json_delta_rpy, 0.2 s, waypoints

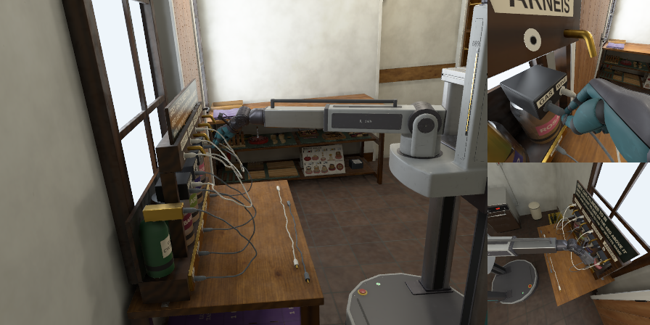R 874 -293 297, 60 12 -79, 21 -98 0, 0, tips 15 46 122, 16 60 122, 6 37 80, -8 29 64, -17 31 57. Base. Camera 699 1330 798, 2 -94 -34, -100 1 -8

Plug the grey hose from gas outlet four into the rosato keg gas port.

{"arm": {"position": {"x": 14.6, "y": 3.1, "z": -0.9}, "rotation": {"roll": 0.0, "pitch": -0.3, "yaw": 0.3}, "thumb": {"thumb_x": 5.0, "thumb_y": 33.0, "thumb_z": -20.0}, "index": {"index_x": 5.0, "index_y": -31.0, "index_z": -14.0}, "middle": {"middle_x": 1.0, "middle_y": -1.0, "middle_z": -4.0}, "ring": {"ring_x": -0.1, "ring_y": 0.0, "ring_z": -1.6}, "little": {"little_x": 0.5, "little_y": 0.1, "little_z": 0.6}}, "base": {"forward": 0.1, "left": 0.0, "turn_left": 0.0}}
